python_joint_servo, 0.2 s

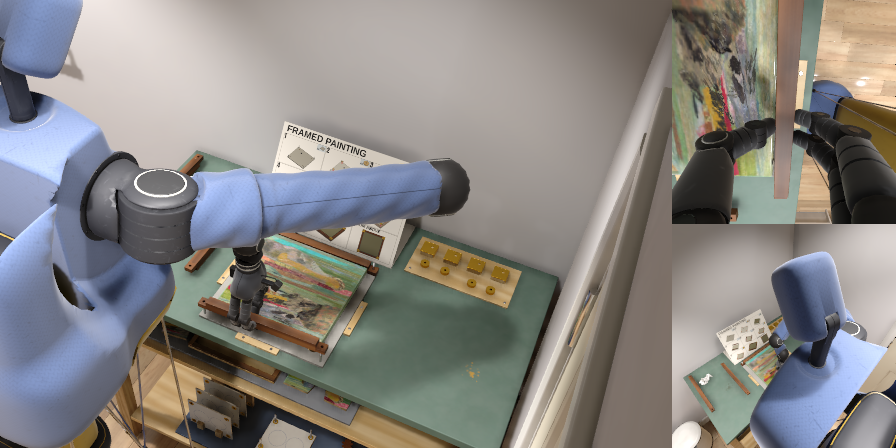R joints 79 44 -122 137 -68 -33 -1, 376 -218 75, -2 -2 -100, -100 0 2, 18, tips 0 -20 176, 15 20 177, -15 21 178. Torso joints 928. Base. Camera -646 -861 1571, 66 28 -70, 43 -90 5
arm.servo_j([1.377, 0.763, -2.137, 2.394, -1.181, -0.577, -0.014])
arm.gripper.move(0.018)
arm.move_thumb(0.000, -0.020, 0.176)
arm.move_index(0.015, 0.020, 0.177)
arm.move_middle(-0.015, 0.021, 0.178)
torso.move(0.928)
base.move(0.000, 0.000, 0.000)

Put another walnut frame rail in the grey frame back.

arm.servo_j([1.376, 0.764, -2.136, 2.392, -1.180, -0.577, -0.018])
arm.gripper.move(0.003)
arm.move_thumb(0.000, -0.005, 0.170)
arm.move_index(0.015, 0.008, 0.173)
arm.move_middle(-0.015, 0.007, 0.173)
